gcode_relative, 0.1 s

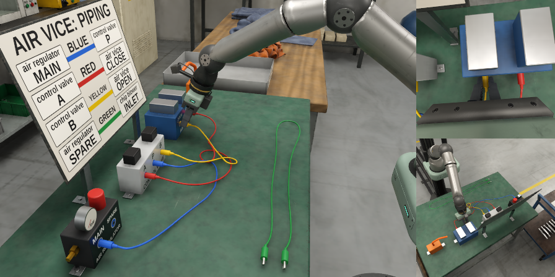R 749 -82 49, 38 0 -93, 0 -100 0, 12. Camera 450 863 567, 20 -84 -50, -97 -24 1

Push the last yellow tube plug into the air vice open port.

G91 G1 X0.0 Y0.0 Z0.0 A0.0 B0.0 C0.0 S28.3
